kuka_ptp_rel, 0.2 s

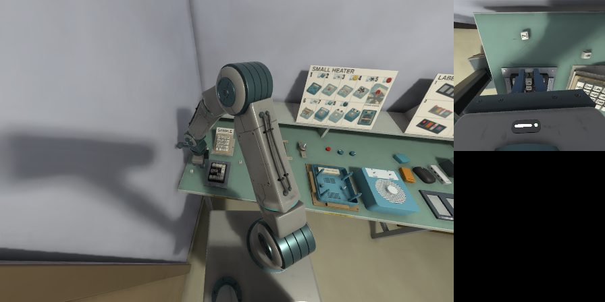R joints -24 39 18 114 -23 31 -29, 422 286 81, 0 0 -100, 100 -6 0, 17. Torso joints 563. Base. Camera -2 151 766, 60 1 -80, 1 -100 0

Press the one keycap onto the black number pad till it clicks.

PTP_REL {A1 -2.85, A2 -1.36, A3 -4.40, A4 1.90, A5 5.17, A6 -1.91, A7 13.17}
GRIP(13.3)
